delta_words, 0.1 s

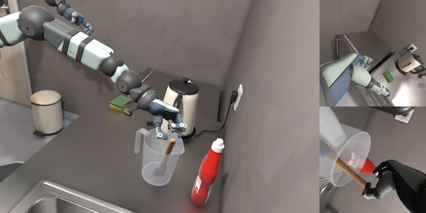R 96 380 469, 30 52 -80, 93 1 36, 19, tips 14 18 90, 14 61 91, 5 37 62, -8 34 56. L -332 271 1095, 52 35 -78, -67 -40 -63, 81, tips 13 10 103, 18 -89 104, 3 -89 105, -11 -90 102. Camera 1477, 8 51 85, 99 -15 0

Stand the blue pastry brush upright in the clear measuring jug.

R left 13 up 29 away 33 tipaway 0 open 8t498493500i499507500m500500500r500500500 L right 0 tipaway 0
